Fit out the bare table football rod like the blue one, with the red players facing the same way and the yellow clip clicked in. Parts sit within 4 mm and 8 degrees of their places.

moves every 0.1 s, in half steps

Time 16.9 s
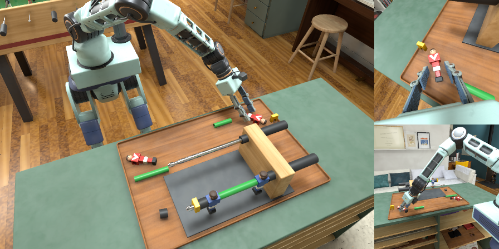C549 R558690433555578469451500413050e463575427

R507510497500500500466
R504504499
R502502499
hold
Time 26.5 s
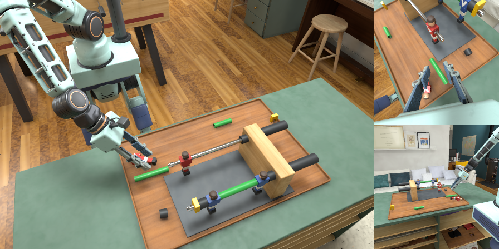C549 R462673365556583497505494400043e385554417

R477520486507466495500
R481524486507468495500
R488526492506474498500
R496528495504480499500
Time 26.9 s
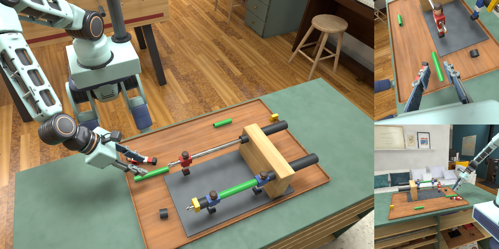C549 R457678362557581515529498404043e383564408

R499526498503488497500
R503520501501494497500
R503512501500498500500
hold
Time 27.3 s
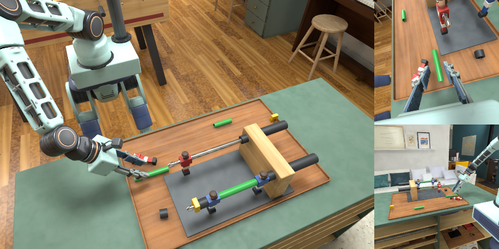C549 R458682362557580520535499406043e383570404

hold
hold
hold
R502500499
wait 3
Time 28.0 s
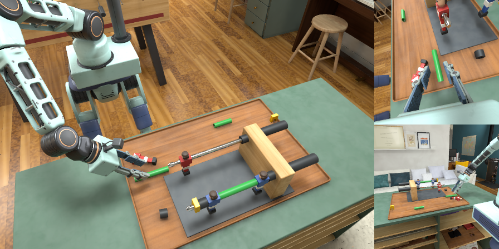C549 R458683362557580520535499406043e383570404

R505510502
R512520504
R517526504
R519528505
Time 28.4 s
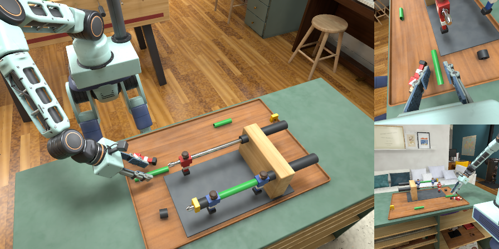C549 R461687362557580520535499406043e384572402

R519524505
R515520505
R510514504
R508510503500500500468
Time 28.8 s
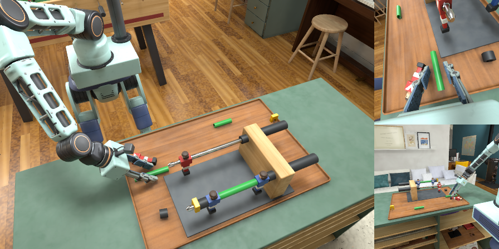C549 R464691363557580520535499406043e386575400

R505506502
R500504500
R500502500
hold
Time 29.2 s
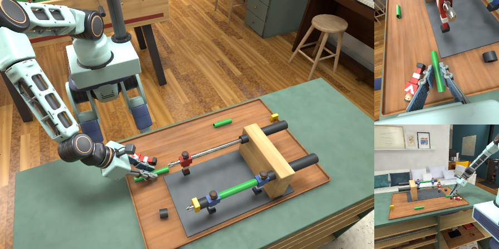C549 R464692364557580520535499406019e386575400

hold
R497488499
R495474498497500499500
R491452488492500497500
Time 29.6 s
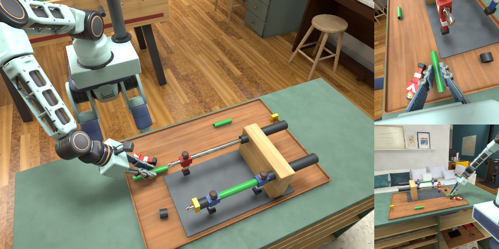C549 R463689363557580519534498406019e386573401

R488438475487498494500
R485426457479496491500
R484422444471496488500e457472532
R487428447471498488500
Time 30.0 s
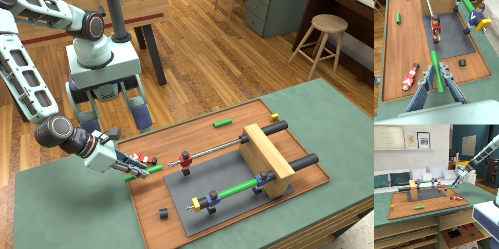C549 R460671353562578506536478409019e380565408

R496444458477498490500
R511470478484498493500
R519490494492500497500
R519498503
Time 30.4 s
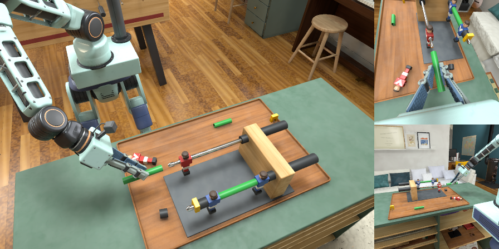C549 R462665349565576499536468412019e377563411

R510500504
hold
hold
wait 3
R504500500
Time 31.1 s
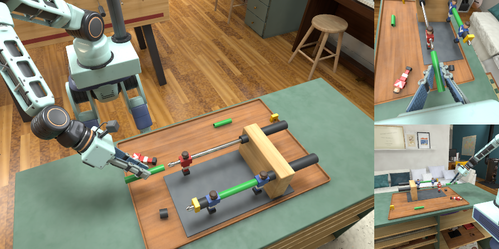C549 R463665350565576499535468412019e377563411

R508500503
R510500504
R512500504
R512500504
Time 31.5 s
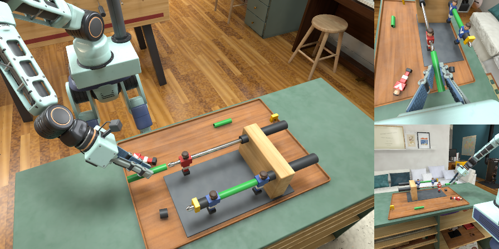C549 R465665351565576499535468412019e378563410

R513500506
R513500506
R513500506
R516500509
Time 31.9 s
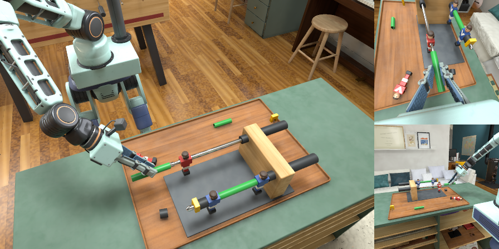C549 R468665352565576499535468412019e380562410

R522500511
R529500512
R536500514
R543500517
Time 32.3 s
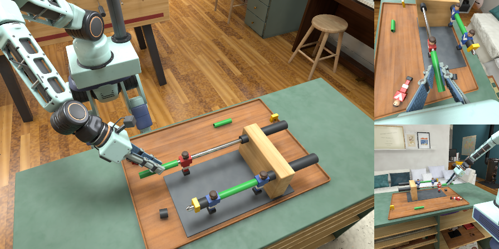C549 R474666354565576499535468412019e383562410

R549500521
R552500522
R552500522
R551500520
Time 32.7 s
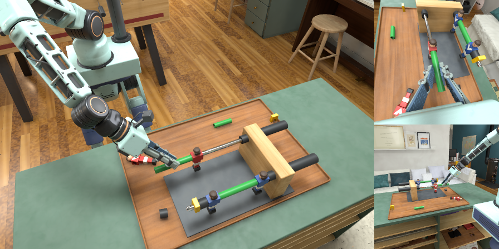C549 R485665359565576499535468412019e390561409

R552500522
R552500522
R552498522
R551498520e529502497
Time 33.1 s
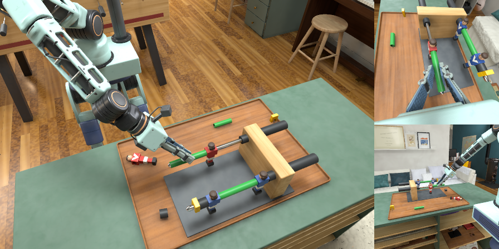C549 R497665364565576499535468412019e397560409

R551500520e531504496
R551500520e534502499
R551500520e535500501
R544500519e533500502
